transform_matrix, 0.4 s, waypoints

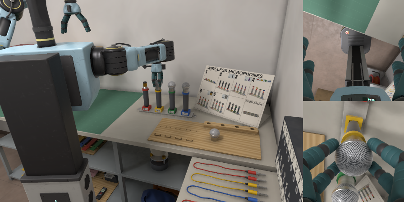R 574 -385 980, 1 -1 -100, 99 -17 1, 36, tips 18 -26 131, 19 26 132, -19 27 131, -19 -25 132. L 482 38 1338, 0 0 -100, 0 -100 0, 112, tips 19 66 131, 19 -66 131, -19 -66 131, -19 66 131. Base. Camera -741 -406 1441, 91 5 -40, 2 -100 -6
right matrix: 0.169 0.986 0.007 0.574 0.986 -0.169 -0.006 -0.385 -0.004 0.008 -1.000 0.980; gripper: 0.036; thumb: 0.018 -0.026 0.131; index: 0.019 0.026 0.132; middle: -0.019 0.027 0.131; ring: -0.019 -0.025 0.132
left matrix: 1.000 0.000 -0.002 0.482 0.000 -1.000 0.002 0.038 -0.002 -0.002 -1.000 1.338; gripper: 0.112; thumb: 0.019 0.066 0.131; index: 0.019 -0.066 0.131; middle: -0.019 -0.066 0.131; ring: -0.019 0.066 0.131
base: 0.000 0.000 0.000

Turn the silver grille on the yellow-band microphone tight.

right matrix: 0.171 0.985 0.006 0.574 0.985 -0.171 -0.006 -0.385 -0.005 0.007 -1.000 0.980; gripper: 0.017; thumb: 0.018 -0.014 0.127; index: 0.019 0.005 0.125; middle: -0.019 0.006 0.124; ring: -0.019 -0.006 0.125
left matrix: 1.000 0.000 -0.001 0.482 0.000 -1.000 0.003 0.038 -0.001 -0.003 -1.000 1.338
